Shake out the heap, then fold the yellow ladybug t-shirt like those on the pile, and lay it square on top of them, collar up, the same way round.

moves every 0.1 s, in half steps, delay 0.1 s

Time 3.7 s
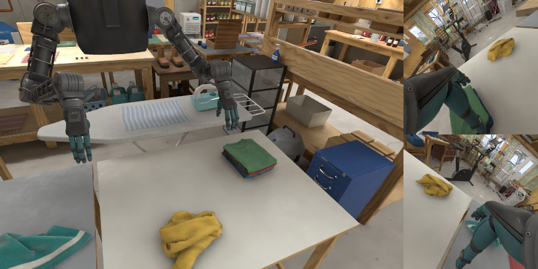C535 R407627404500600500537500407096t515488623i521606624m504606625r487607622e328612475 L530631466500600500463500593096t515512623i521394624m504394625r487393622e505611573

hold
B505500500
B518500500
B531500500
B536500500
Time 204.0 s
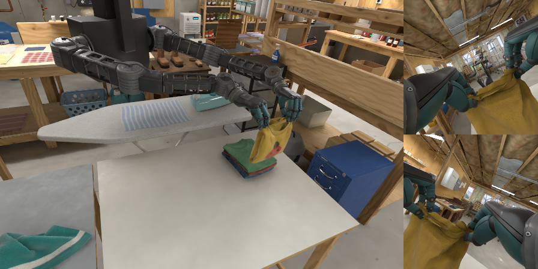C535 R564611430548581465547443433001t517535625i522551626m508551626r487547621e438583457 L592613446505581441467557575003t516466625i522448626m509448627r487453622e519587555

hold
hold
hold
hold
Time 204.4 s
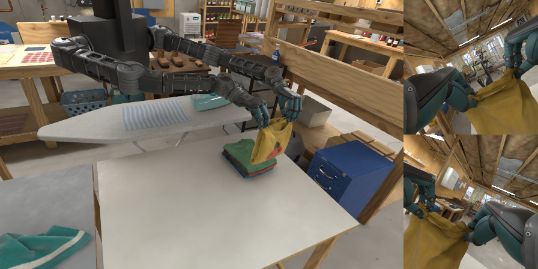C535 R564611430548581465547443433001t517535625i522551626m508551626r487547621e438583457 L592613446505581441467557575003t516466625i522448626m509448627r487453622e519587555

hold
hold
hold
hold
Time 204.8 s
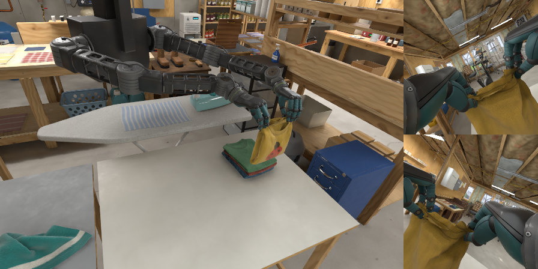C535 R564611430548581465547443432001t517535625i522551626m508551626r487547621e438583457 L592613446505581441467557575003t516466625i522448626m509448627r487453622e519587555

hold
hold
hold
hold
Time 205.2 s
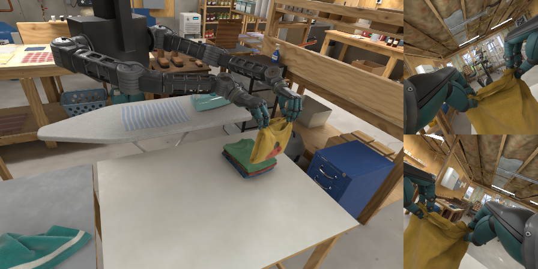C535 R564611430548581465547443432001t517535625i522551626m508551626r487547621e438583457 L592613446505581441467557575003t516466625i522448626m509448627r487453622e519587555

hold
hold
hold
hold
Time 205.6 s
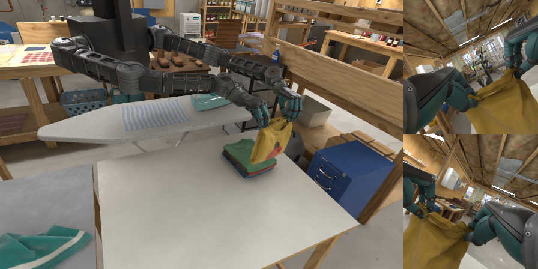C535 R564611430548581465547443432001t517535625i522551626m508551626r487547621e438583457 L592613446505581441467557575003t516466625i522448626m509448627r487453622e519587555

hold
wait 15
R502504499 L502506499
R502510499 L502512499
R501518497 L501518497
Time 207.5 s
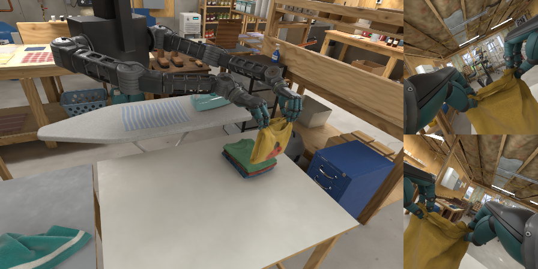C535 R564611430548581466547443433001t517535625i522551626m509551626r487547621e438583457 L592614446505581441467557575003t516466625i522448626m509448627r487453622e519587554

R501522497497500499500 L501522497498500501500
R501526497 L501526497
R500528500 L502530499
R500528500 L500528500
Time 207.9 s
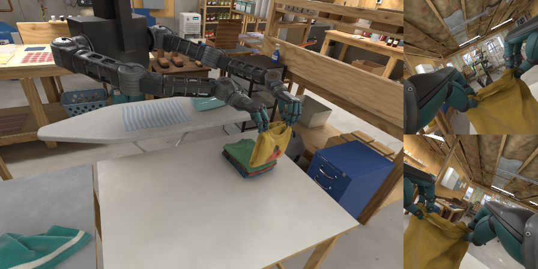C535 R564616430548580465547443433001t517535625i522551626m509551626r487547621e438586458 L592619445505580441467557575003t516466625i522448626m509448627r487453622e517589551

R500524500 L497528499
R499524503 L499524503
R496522506503500501500 L498522505503500501500
R493520514506498504500 L495518513507500501500
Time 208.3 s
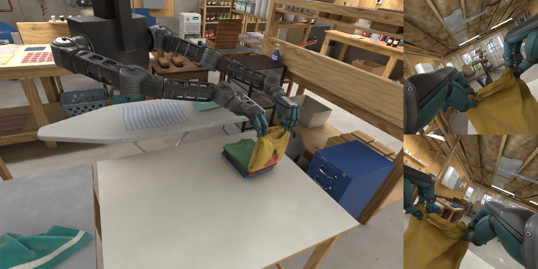C535 R564622430548580465547443433001t517535625i522551626m509551626r487547621e438588459 L592624446505580441467557575003t516466625i522448626m509448627r487453622e516591550

R489518520507498506500 L491516519508500503500
R488516523507498506500e494500485 L488514523508502503500e518502547
R486514523507498506500 L487514521508502503500
R487512521508498508500 L489510520510502502500
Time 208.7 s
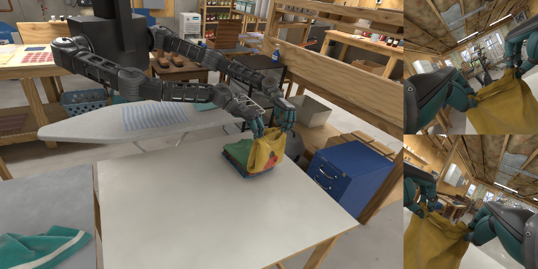C535 R562625434545584469550448431001t517535625i522551626m508551626r487547621e437589456 L590628450503584446466552579003t516466625i522448626m509448627r487453622e519592559

R488512523508498508500 L489510520510502502500
R488510523508500508500 L487508521510502502500
R488510523508500508500 L487508521510502502500
R489508520508498508500 L489506520508502503500
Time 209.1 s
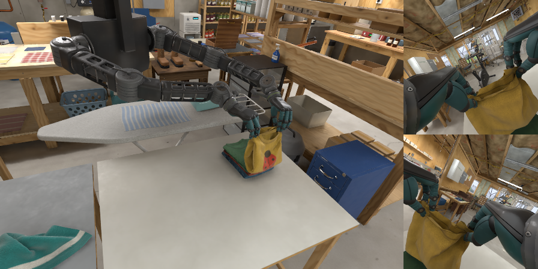C535 R559628439541587474553454429001t517535625i522551626m508551626r487547621e436590455 L587630454501588452466546582003t516466625i522448626m509448627r487453622e522591565

R490506517507498506500 L490504517508502503500
R491504515506500504500 L492502512506502504500
R494502511503500503500 L495500509505502502500
R498500505 L498500505
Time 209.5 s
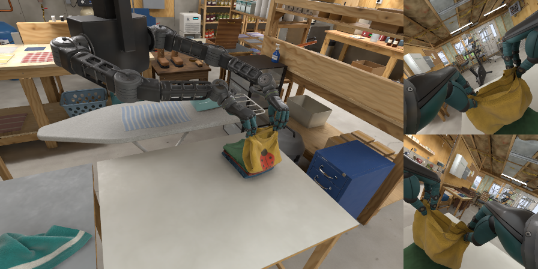C535 R557629443538590478555459427001t517535625i522551626m508551626r487547621e435590453 L585631458498590456466541585003t516466625i522449626m509448627r487453622e523589568

hold
hold
hold
hold
R498502505503500501500 L497502503
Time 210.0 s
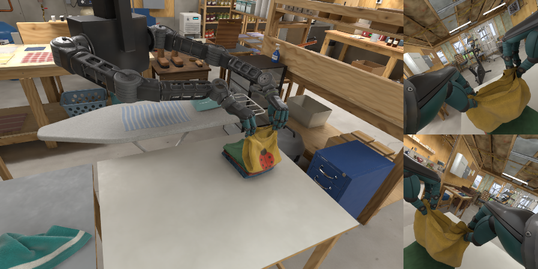C535 R557629443538590479556460427001t517535625i522551626m508551626r487547621e435590453 L585631458498590457467540585003t516466625i522449626m509448627r487453622e523589569

R495504509 L494504507503500501500
R491510515503498503500 L493508514505500502500
R490512517504498505500 L490508517505502502500
R488514523507498506500 L490512522507502501500
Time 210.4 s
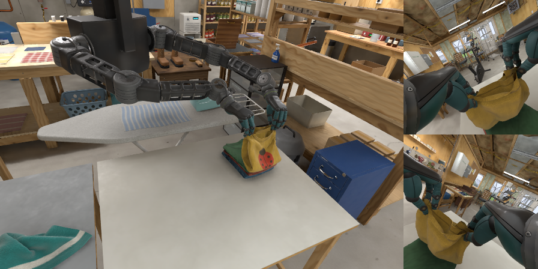C535 R555631446536591481557462427001t517535625i522551626m508551626r487547621e434591453 L584633460497591459466537586003t516466625i522449626m509448627r487453622e524589572

R488516527507500506500 L486516523507502501500
R485520526507500506500e496502495 L486518523508502503500
R486522528507498506500 L486520523508502503500
R486520523507498506500 L488518523510502502500
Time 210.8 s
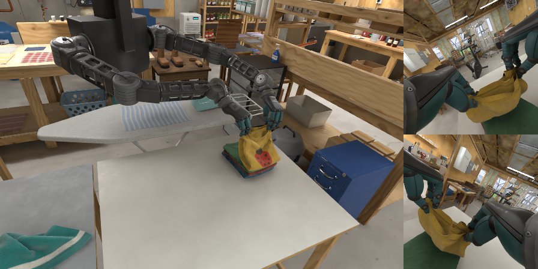C535 R552634451533593486559468426001t517535625i522551626m508550626r487547621e434592452 L581636466495593464467532589003t516467625i522449626m509448627r487453622e524589577

R486522523507498506500 L485520522508502503500
R486522523507498506500 L488520523508500503500e503490518
R486524523507500506500 L486524523507500501500
R488524523506500504500 L487520521507502501500
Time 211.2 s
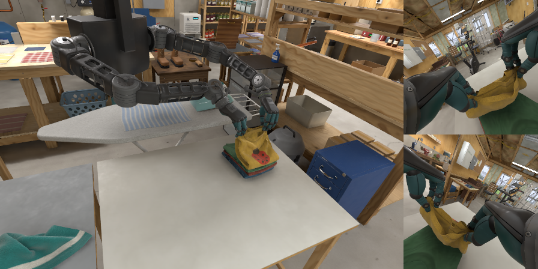C535 R549639456529595490561474425001t517535625i522551626m508550626r487547621e433594452 L578641470494595470467527590003t516467625i522449626m509448627r487453622e525587581

R488526523504498505500 L489524520507502501500
R487526521504498505500 L489524520506502504500
R489526520506500504500 L489524520506502504500
R491524519506500504500 L490522517505502502500
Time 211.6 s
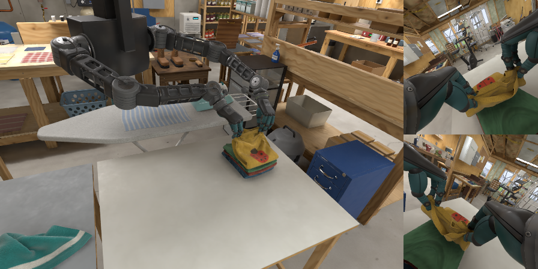C535 R547644461526596494562478425001t517535625i522551626m508550625r487547621e432597452 L576646475492596474468522592003t516467625i522449626m509448627r487453622e525588584

R492522517504498505500 L491522515505500502500
R494516511 L494516511504500500500
R495512509503500501500 L495510509
hold
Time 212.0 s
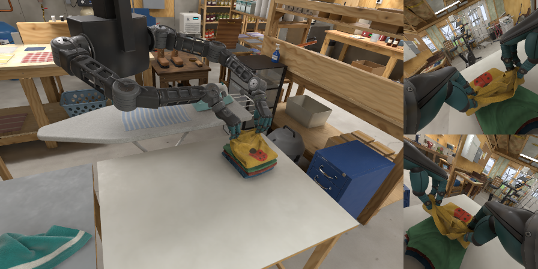C535 R545648464524597496563481425001t517535625i522551626m508550625r487547621e432599453 L574649477491597477468520593003t516467625i522449626m509448627r487453622e525589586

L499502503503500501500
L499500498
hold
hold
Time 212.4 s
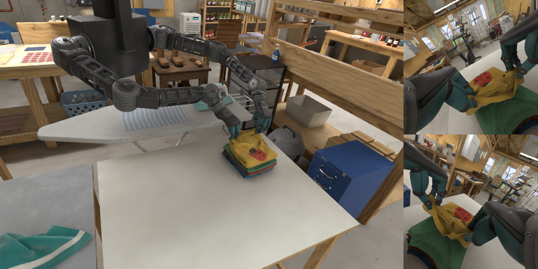C535 R545648464524597497563482424001t517535625i522551626m508550625r487547621e432599453 L574650477491597478468518593003t516467625i522449626m509448627r487453622e525588585

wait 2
R499504503 L499502503
R498508505 L498506505
R497512508 L497510508
R495514509501500502500 L496514511
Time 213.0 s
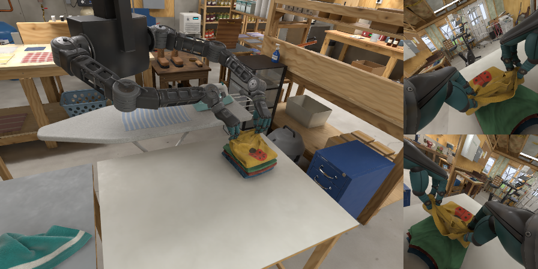C535 R545649465524597497563481424001t517535625i522551626m508550625r487547621e432600453 L574650478491597478468518593003t516467625i522449626m509448627r487453622e525589586

R494516511 L494516511
R494520511 L495518513
R494522511501498502500 L495520513
R496522511 L495520513503502501500
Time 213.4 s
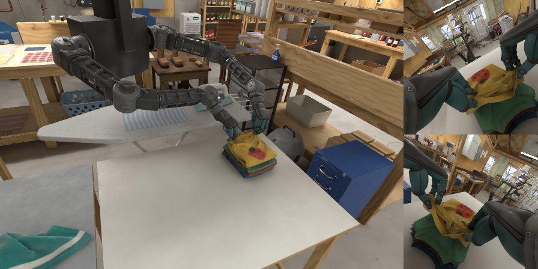C535 R544654467523597497563482424001t517535625i522551626m508550625r487547621e431602454 L572654481491597478468518593003t516467625i522449626m509448627r487453622e524590589

R496520511 L494520511
R495522509501500502500e502504504 L496520511
R494522507e502502504 L495522509503500501500e499500503
R496522506 L497522508
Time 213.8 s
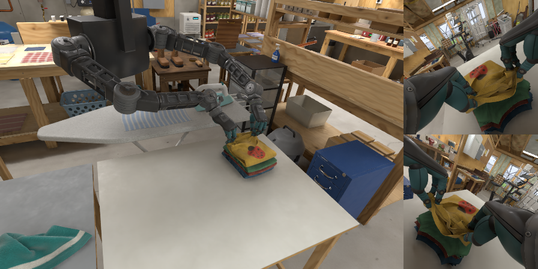C535 R543658469522597497564483425001t517535625i522551626m508550625r487547621e431603455 L571658483490597479468517593003t516467625i522449626m509448627r487453622e524592590

R496520506503500501500 L498518505
R495520504 L499520507
R497516503 L497514503
R498512501 L499510503503500501500
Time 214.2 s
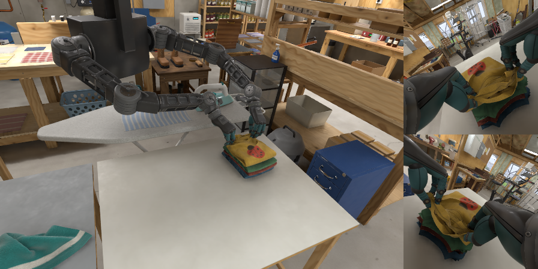C535 R542662470522598498564484424001t517535625i522551626m508550625r487547621e431605456 L571662484490597479468517593003t516467625i522449626m509448626r487453622e524593590

L499508503
hold
L496506502
hold
hold
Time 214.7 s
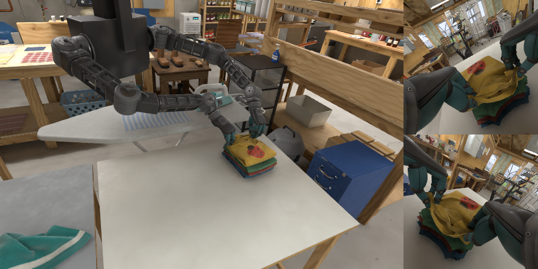C535 R542662470522597498564484424001t517535625i522551626m508550625r487547621e431605456 L571662484490597480468516594003t516467625i522449626m509449626r487453622e524593589

hold
R495506504501500502500t503542478i496474486 L497504503t505457478
R493506505t502534484i497481490m496492495r500504501 L496504506t504464484i497520490m496509494r500496501
R494504507503500503500t499513495i499499498m496507500r500509500 L494504507503500501500t501486495i499501498m495495498r500489501
R494504507t498493499i499515500m498514500r500518501 L492504508t500506499i499490499m497486499r499477502
R494502507503500503500t499487500i499518500m500518500 L494500507504500500500t500510500i499482500m499487499r500485500
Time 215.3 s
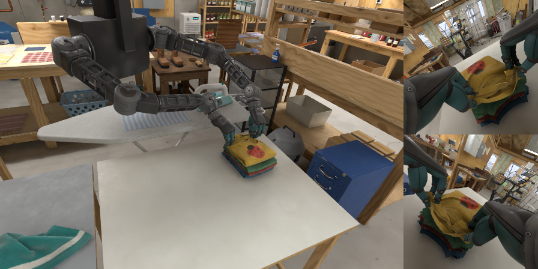C535 R541662471521598499564486424002t516537624i522554626m504554625r487553621e431605456 L570663485490598481468515594006t515466625i521446626m505444625r487446622e524592590

R495502504t499484501i499517499m500516500r501509500 L496498506t500512500i499482499m499486500r501492499
R497500503501500502500t500491500i499513498r501507499 L497498503503500501500i500485499m499489500r501496498
R495500504501500502500t500498500m500502500 L498500505t500502500i500491498m500496500
R496500506503498503500t500501500r500504500 L496498506503502501500i500495499m500501500
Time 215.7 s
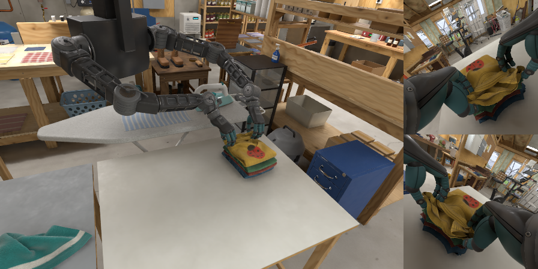C535 R540663472520598500564487424035t515523624i520573624m504572625r488568621e431606456 L570663487489598483468513594035t515477624i521427625m504428625r488432622e524591591

R495500504t500505500i501502501m499500500r500501500 L496498506t501494499i500495500m501500500
R496498506t501516496i501494500m500497499 L497498503503500501500t501483496i500506500m500502499
R496498506501500502500t503528491i500486498m500494498r500499500 L497500503503500501500t503473492i500514499m500506498r500501500
Rt503530488i499482497m500491498 L497500503t503469487i500520496m500509497
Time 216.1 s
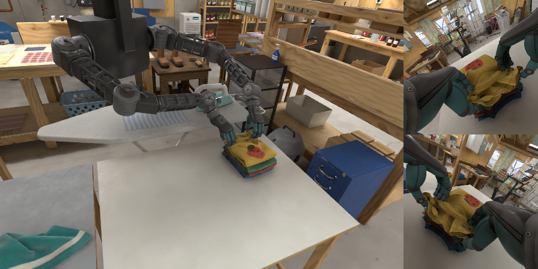C535 R539662473519598502565489425023t515533622i521572624m504570625r488570621e430606455 L569662488489598485469511594024t516467622i521427624m504429624r488430621e524591592

Rt502516494i500489498r500498500 Lt502480492i500514497r500502500
Rt500500501i500497500m500497500r500496500 Lt500495499i500506499m500504500r500503500
Rt499495504i500499501r500495500 Lt500502502i500503500m500502501r500503500
Rt499492505i500500501m500500501 L500500500t499505503i500502501r500504500
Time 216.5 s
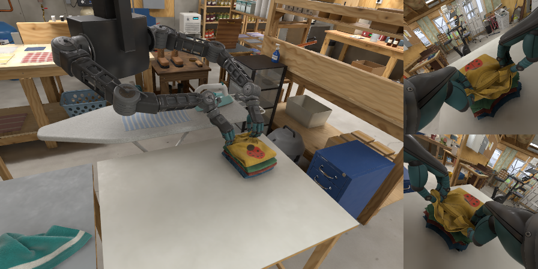C535 R539662473518598502565490424000t517549618i521564624m504563623r488566621e430606455 L569662488488598485469511594003t517453619i521435624m504435624r488433621e524591592

Rt499495503r500497500 Lt500503502i500502500m500502500r500504500
Rt500499501i500499500m500498501r500497500 Lt500500501i500502500m500502500
Lt500499500m500502500r500502500
Rt500498501i500501500m500499500r500498500 Lt500502501i500500501m500501500r500502500
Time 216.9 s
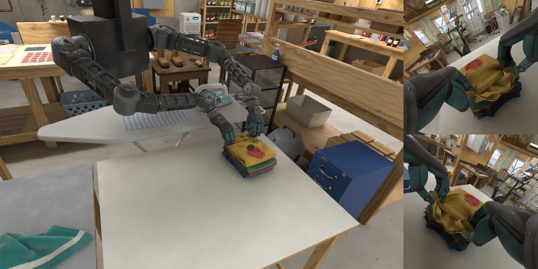C535 R539662473518598502565490424004t516543621i521563624m504562625r488562621e430606455 L569662488488598485469511594005t516457621i521437624m504437624r488438621e524591592

Rt499497501r500498500 Lt499504501i500499500
Rt499495502i500502501m500501500 Lt499505502i500498501
Rt499496502 Lt499504501r500501500
Rt500496502i500502501 Lt500503501
Ri500501500 Lt500502501i500499500m500500501
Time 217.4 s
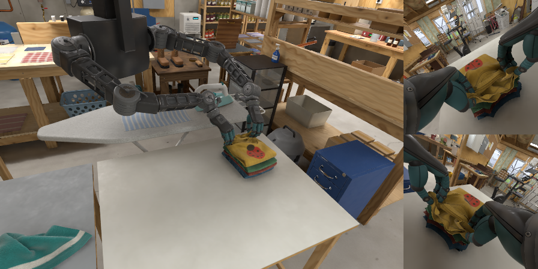C535 R539662473518598502565490424010t515539623i521565625m504562625r488560621e430606455 L569662488488598485469511594011t515461623i521435625m504437624r488439621e524591592

Rt500499500r500499500 Lt500502501
Rm500499501
Lr500501500
hold
R497502503t500496500i500502500m500503500r499504501 L497500503t500504500i500498500m500497500r500497501
R497502508503500501500t500488501i500506501m500509500r499511501 L497500508503500501500t500511500i500494500m500492500r500490501
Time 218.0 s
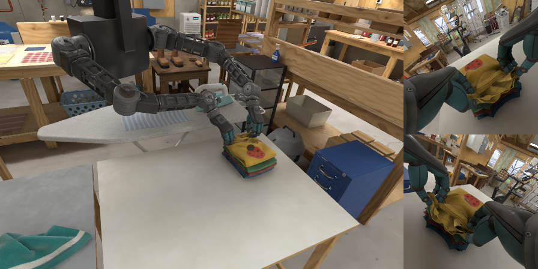C535 R539662473518598502565490424012t515537624i521565625m504562626r488559621e430606455 L569662488488598485469511594014t515464624i521434625m504437625r488440621e524591592

R496502511t500483501i500509501m500512500r500513500 L496500511t500516500i500492500m500490500r500486500
R496500511503500501500t500486500m500510500r500510499 L494500511503500501500m500492500
R496500511i500504500m500507500r500507499 L494500511503500501500r500494499
R493500509503500501500m500504500r500504500 L493500509503500501500m500498500
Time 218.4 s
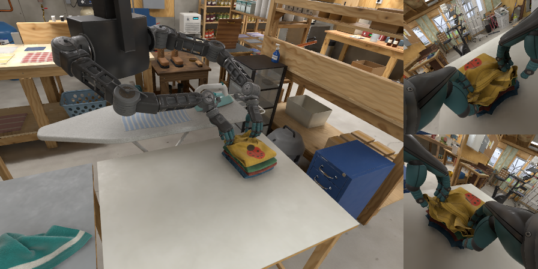C535 R538662475518598504565491424036t515522625i521573626m504573625r487571622e430606456 L568662490488598487469509595036t515478624i521427625m504427625r488427622e524590594

R496500511m500503500 L495500509503500501500r500499500
R495500509503500503500 L495500509503500501500
R496500511m500499500 L496500511503500501500
R496500511 L496500511
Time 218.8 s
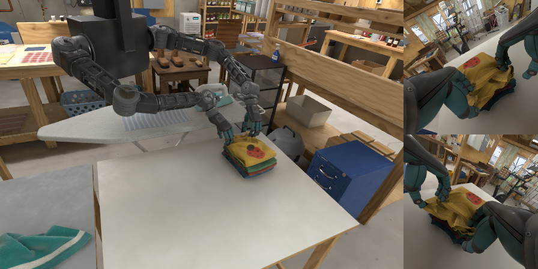C535 R537662477517598505565493424042t515519624i521575626m504577625r487575622e430606456 L566662492487599488469507595040t515481624i521426625m504425625r488425621e524589595

R496500511501498502500m500498500 L494500511503502501500
R495500509 L493500509
hold
R498500501
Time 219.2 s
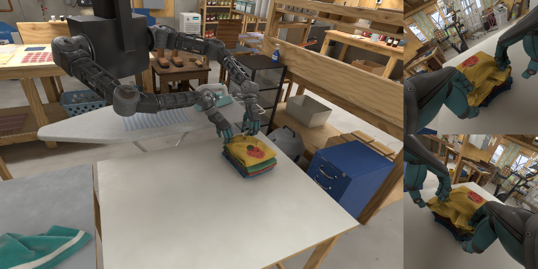C535 R536662479515599506566495425041t515519624i521575626m504575625r487575622e430607456 L565662494487599490469505595040t515481624i521426625m504425625r488425621e524589597

hold
hold
hold
hold
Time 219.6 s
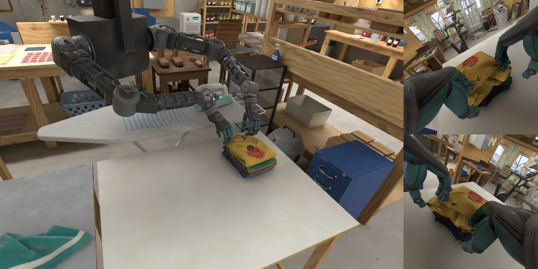C535 R536662479515599506566495425041t515519624i521575626m504575625r487575622e430607456 L565662494487599490469505595040t515481624i521426625m504425625r488425621e524589597

hold
R498498505503500501500 L498500505503500501500
R495496509 L496496511
R492492508503500503500 L497490512504500500500
R491486504503500503500e500488489 L498486512505500502500e505482507
R493476499506500504500e503474481 L501476506505500502500
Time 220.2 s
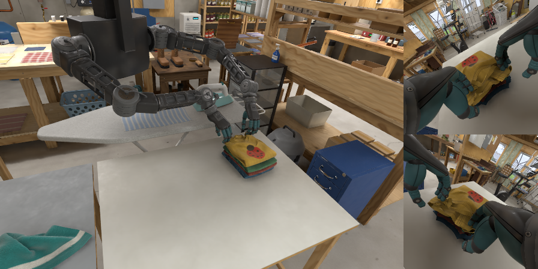C535 R535661481514599508566497425041t515519624i521575626m504575625r487575622e430606455 L565661497486599493469503595040t515481624i521426625m504425625r488425621e524587599

R495468493506500504500e503464477 L506468504505500502500
R496464491505498507500e503468481 L505464502508502503500
R496466491505498507500e500476485 L506466499508502503500
R499468487507498506500e503474486 L507466497508502503500
